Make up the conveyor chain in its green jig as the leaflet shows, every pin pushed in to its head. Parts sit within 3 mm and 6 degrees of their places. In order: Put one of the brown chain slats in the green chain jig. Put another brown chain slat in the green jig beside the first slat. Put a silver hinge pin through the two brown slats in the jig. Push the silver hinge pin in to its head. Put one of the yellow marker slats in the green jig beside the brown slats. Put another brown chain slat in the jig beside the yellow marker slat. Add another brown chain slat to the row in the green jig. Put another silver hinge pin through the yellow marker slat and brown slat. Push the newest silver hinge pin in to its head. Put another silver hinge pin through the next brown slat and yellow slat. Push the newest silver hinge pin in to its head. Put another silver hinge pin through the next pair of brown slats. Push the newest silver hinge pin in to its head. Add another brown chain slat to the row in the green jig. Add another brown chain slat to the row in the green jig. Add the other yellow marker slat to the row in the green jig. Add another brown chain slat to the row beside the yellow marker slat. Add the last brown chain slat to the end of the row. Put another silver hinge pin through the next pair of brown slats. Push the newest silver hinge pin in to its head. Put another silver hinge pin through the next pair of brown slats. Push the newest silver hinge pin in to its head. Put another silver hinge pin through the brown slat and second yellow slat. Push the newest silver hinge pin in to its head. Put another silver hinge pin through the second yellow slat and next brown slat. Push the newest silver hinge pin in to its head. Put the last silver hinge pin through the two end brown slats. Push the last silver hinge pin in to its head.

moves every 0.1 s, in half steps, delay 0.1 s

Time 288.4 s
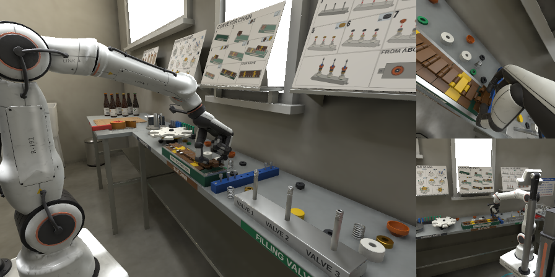C515 R506574442501597476585512552020t524538654i524595656m509564589r485561580l469560572e408488363

R500504502494498511500
R500506500
R500506498498500502500
R497504496
R497500496
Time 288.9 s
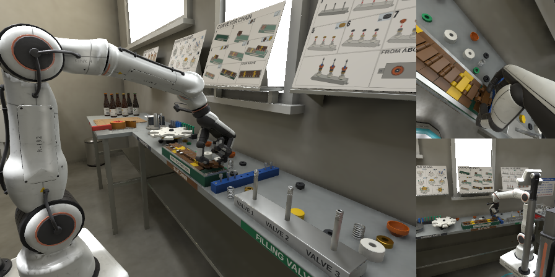C515 R505575442494596472583521552020t524538654i524595656m509564589r485561580l469560572e412489366

R497500496
R498502498502500498500
R498506500505500493500
R496508499508500488500
R493512497509500484500
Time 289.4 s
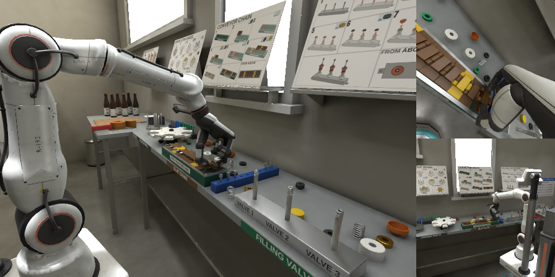C515 R505576442496596473583518552020t524538654i524595656m509564589r485561580l469560572e411489365

R495510497509500484500
R500508498506500491500
R502506500
R502506500503502495500
R500508498506500491500
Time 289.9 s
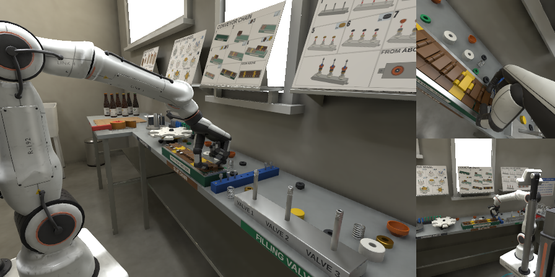C515 R505578442506598479584506553020t524538654i524595656m509564589r485561580l469560572e406489361

R498508498505500491500
R498508498502500498500
hold
hold
R500504498
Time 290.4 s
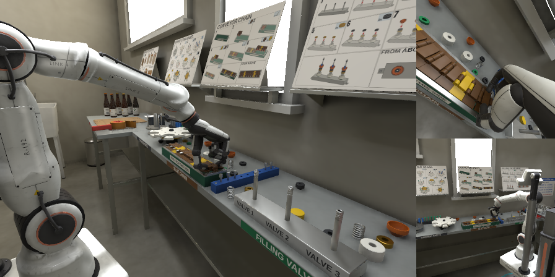C515 R505579442511598483585500553021t524537654i524595656m509564589r485561580l469560572e404489358

R500504500498502500500
R498504500
R498504502500502500500
hold
R500506498
